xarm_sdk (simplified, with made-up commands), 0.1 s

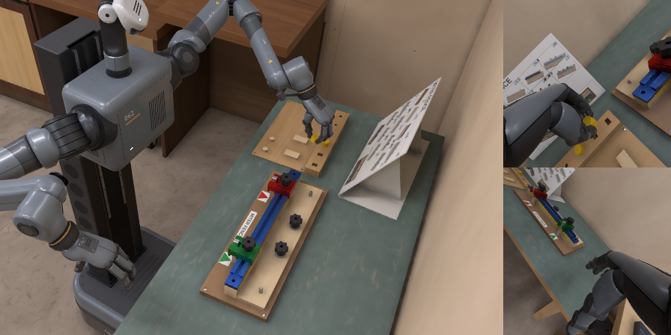R 338 -421 182, 0 0 -100, 91 42 0, 96, tips 17 -13 122, 29 106 123, 6 107 125, -18 107 121. L 512 343 112, -1 1 -100, -99 10 1, 15, tips 17 -31 124, 25 -62 124, 6 -62 125, -13 -42 57. Camera 907 -858 1179, -32 64 -70, 86 50 6
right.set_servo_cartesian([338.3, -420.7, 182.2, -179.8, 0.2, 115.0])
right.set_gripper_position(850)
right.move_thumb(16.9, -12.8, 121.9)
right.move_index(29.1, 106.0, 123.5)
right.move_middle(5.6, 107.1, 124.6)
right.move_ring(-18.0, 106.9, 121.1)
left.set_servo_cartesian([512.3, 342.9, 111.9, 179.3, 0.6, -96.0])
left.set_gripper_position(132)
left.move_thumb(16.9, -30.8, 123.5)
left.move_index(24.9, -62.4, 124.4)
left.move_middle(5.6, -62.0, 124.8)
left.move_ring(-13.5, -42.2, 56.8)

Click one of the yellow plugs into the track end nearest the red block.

right.set_servo_cartesian([338.7, -420.7, 182.0, -179.8, 0.2, 115.0])
right.move_thumb(16.8, -12.7, 121.9)
right.move_index(29.1, 105.9, 123.5)
right.move_middle(5.6, 107.0, 124.6)
right.move_ring(-18.0, 106.8, 121.1)
left.set_servo_cartesian([512.8, 310.8, 112.5, 180.0, 0.7, -86.5])
left.set_gripper_position(4)
left.move_thumb(18.2, -47.9, 118.3)
left.move_index(23.9, -55.0, 122.1)
left.move_middle(5.6, -52.5, 120.8)
left.move_ring(-13.3, -41.9, 57.0)
